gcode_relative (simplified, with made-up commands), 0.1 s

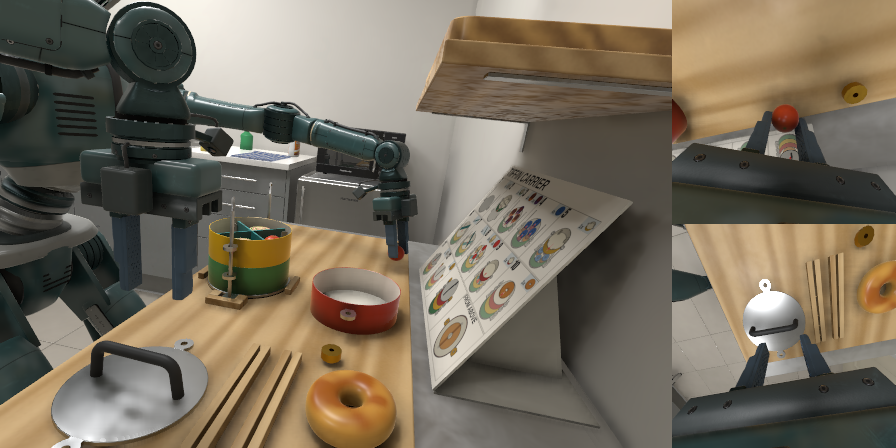R 434 -298 961, 0 1 -100, 100 1 0, 44. L 676 195 873, 21 -11 -97, 51 86 1, 33. Base. Camera 650 -600 1127, -14 96 -26, 98 18 11

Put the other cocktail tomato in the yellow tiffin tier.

T2 G91 G1 X-6.5 Y-4.1 Z5.2 A0.2 B0.2 C-3.8 S29.4
